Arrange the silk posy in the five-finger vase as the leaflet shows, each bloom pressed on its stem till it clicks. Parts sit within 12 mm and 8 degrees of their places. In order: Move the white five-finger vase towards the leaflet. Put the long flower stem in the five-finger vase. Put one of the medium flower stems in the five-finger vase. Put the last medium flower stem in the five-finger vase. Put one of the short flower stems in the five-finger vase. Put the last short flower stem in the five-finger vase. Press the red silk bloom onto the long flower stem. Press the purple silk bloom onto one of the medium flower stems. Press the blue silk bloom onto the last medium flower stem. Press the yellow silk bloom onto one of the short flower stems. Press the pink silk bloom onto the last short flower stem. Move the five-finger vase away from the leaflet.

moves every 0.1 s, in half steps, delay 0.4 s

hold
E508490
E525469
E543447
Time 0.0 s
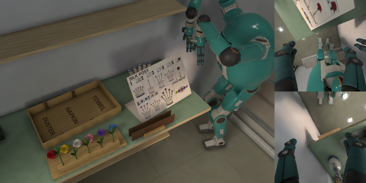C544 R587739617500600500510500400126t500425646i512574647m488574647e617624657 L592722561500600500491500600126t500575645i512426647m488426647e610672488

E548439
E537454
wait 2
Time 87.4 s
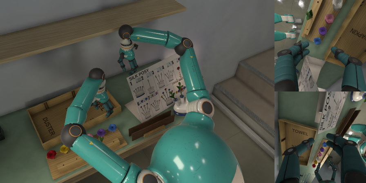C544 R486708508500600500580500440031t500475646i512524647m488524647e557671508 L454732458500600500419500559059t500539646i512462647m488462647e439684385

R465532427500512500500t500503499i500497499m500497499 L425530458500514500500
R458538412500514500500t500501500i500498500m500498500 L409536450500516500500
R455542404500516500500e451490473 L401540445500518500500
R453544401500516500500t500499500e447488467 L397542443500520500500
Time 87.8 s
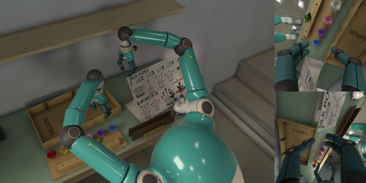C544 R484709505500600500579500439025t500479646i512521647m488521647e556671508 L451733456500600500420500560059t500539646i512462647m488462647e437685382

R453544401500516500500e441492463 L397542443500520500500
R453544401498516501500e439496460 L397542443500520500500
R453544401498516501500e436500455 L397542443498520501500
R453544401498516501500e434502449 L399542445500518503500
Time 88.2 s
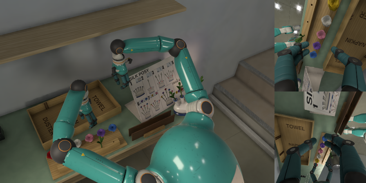C544 R475717487500600500572500431019t500481646i512518647m488518647e547669504 L432741446500600500428500570059t500539646i512462647m488462647e430691371

R453544401498516501500e432504443 L401540445501518502500
R453544401500516500500 L409538450500518500500
R454544402500516500500 L421536456500516500500
R458542412498514501500 L450534472501510502500
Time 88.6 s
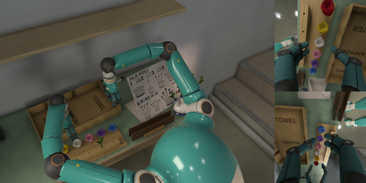C544 R466726468500600500565500424020t500481645i512518647m488518647e533668495 L412749435501600500438500578059t500539646i512462647m488462647e426698361

R465536427498512501500 L476528488500504503500
R479532454500508503500 L493516497
R492528479
R498516494500502500500
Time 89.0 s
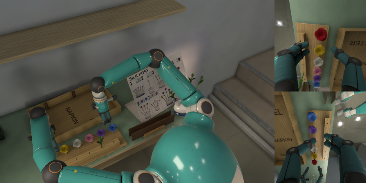C544 R455737444501600500554500416020t500481645i512518647m488518647e518670481 L390758423501600500450500587059t500539646i512462647m488462647e424703357

hold
hold
hold
hold
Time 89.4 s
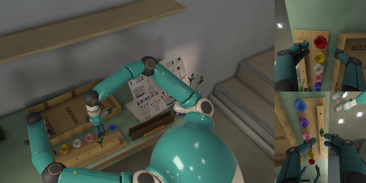C544 R450744433500600500548500412020t500481645i512518647m488518647e511673473 L387762422500600500452500588059t500539646i512462647m488462647e424705356

hold
hold
R501500502 L501500502
hold
hold
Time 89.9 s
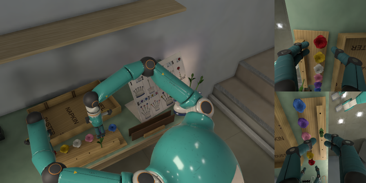C544 R450745433500600500548500412020t500481645i512518647m488518647e511674473 L387762422500600500452500588059t500539646i512462647m488462647e424705356

hold
R500518500 L500514500
R501536502498500501500 L500530500502502499500
R501542502 L500540500
R498536501 L499540498
R500522500 L500536500
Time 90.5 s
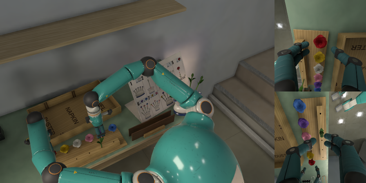C544 R450745433500600500548500412020t500481645i512518647m488518647e511674473 L387762422500600500452500588059t500539646i512462647m488462647e424705356

L502528499
R500500500 L500516500
hold
L500500500
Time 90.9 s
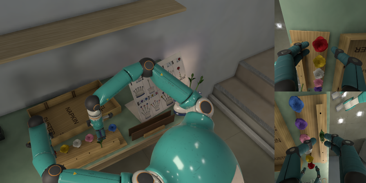C544 R450752433500600499548500412020t500481645i512518647m488518647e510677475 L387770422500600501452500588059t500539646i512462647m488462647e423708356

hold
Rt500503501i500497501m500497501
Rt500504501
Rt500505500
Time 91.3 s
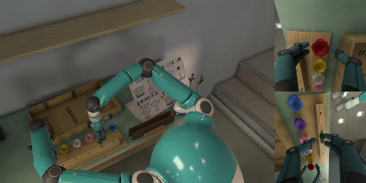C544 R450753433500600499548500412020t500481645i512518647m488518647e509677475 L387774422500600501452500588059t500539646i512462647m488462647e423710356

Rt500506499i500496500m500496500
Rt500507498i500495499m500495499
Rt500507499i500495499m500495499
Rt500506499i500496499m500496499
Rt500506499
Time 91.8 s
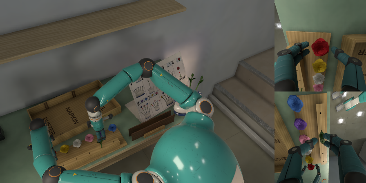C544 R450753433500600499548500412013t500485646i512516648m488516648e509677475 L387773422500600501452500588059t500539646i512462647m488462647e423710356

Rt500507498i500496499m500497499
Rt500508497i500495499m500496499
Rt500508497m500495499
Rt500508496i500494498
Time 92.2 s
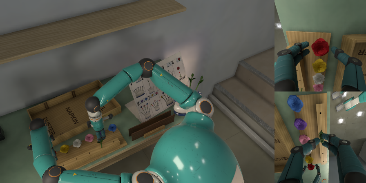C544 R450753433500600499548500412003t500491645i512512647m488511647e509677475 L387773422500600501452500588059t500539646i512462647m488462647e423710356

Rt500507496i500493497m500495498
Rt500508495i500492497m500494498 Lt500496500i500504500m500504500
Rt500507494i500490495m500493497 Lt500495500i500505500m500505500
Ri500489495 Lt500495500i500505500m500505500
Rt500507495i500488494m500493496 Lt500495500i500505500m500505500
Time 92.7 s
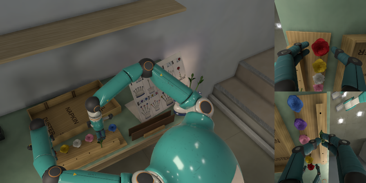C544 R450753433500600499548500412000t500494645i512512648m488511647e509677475 L387773422500600501452500588059t500539646i512462647m488462647e423710356

Rt500508496i500488495 Lt500495500i500505500m500505500
Rt500510497i500489496m500496498 Lt500494500i500505500m500505500
Lt500499500i500505500m500505500
Li500501500m500505500
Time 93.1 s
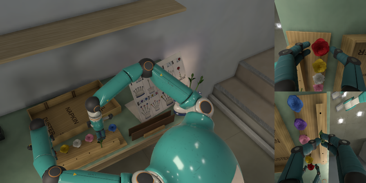C544 R450753433500600499548499412000t500493643i512510646m488509646e509677475 L387773422500600501452500588051t500535646i512466647m488466647e423710356

Lm500505500
Lm500502500
Lt500490497i500507498m500505498
Lt500481495i500513497m500511497
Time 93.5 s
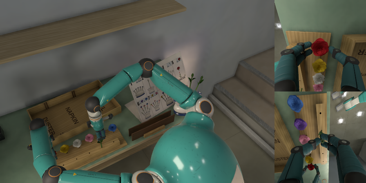C544 R450753433500600499548499412000t500493644i512509646m488509646e509677475 L387773422500600501452500588043t500531646i512470647m488471647e423710356

R500496500 L500498500t500475492i500518495m500516495
R500480500 L500484500t500478493i500518495
R500460500 L503466500t500478493i500519495m500516495
R502436503501498502500 L511444505500498500500
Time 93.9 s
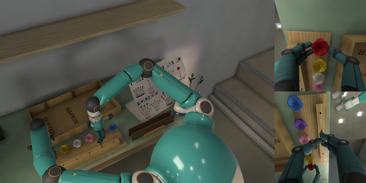C544 R450753433500600499548500412000t500494644i512508646m488510646e509677475 L387773422500600501452500588043t500532646i512470647m488474647e423710356

R505422511498496501500 L523428511500496500500
R520422542494490505500e547466538 L549424527500490500500e509456509
R538430576489482508500 L572428539500484500500
R549434598485478511500 L587428546499482498500
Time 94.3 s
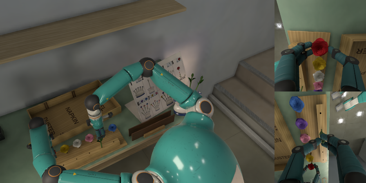C544 R450749433500600499548499412000t500494644i512508646m488510646e510676475 L387770422500600501452500588039t500529645i512471646m488475646e423709356

R550438604484476512500 L590428546499482498500
R549438605484476512500 L588428547500482500500
R549438605485476511500 L587430546500482500500
R552440606485474511500 L590430546499482498500
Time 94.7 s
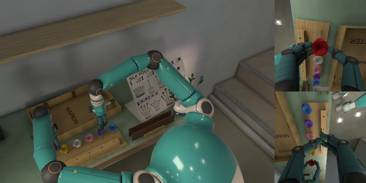C544 R452735439497600497553499415000t500495644i512508646m488510646e520669483 L394756425500600501448499585039t500529645i512471646m488475646e425700356

R552440606485474511500e576518547 L590430546499482498500
R549440605483476510500e565516535 L588428547502482499500e531454547
R548440604484476512500 L587428546502482499500e535452549
R545444596485476511500 L589428544500482500500e540454552
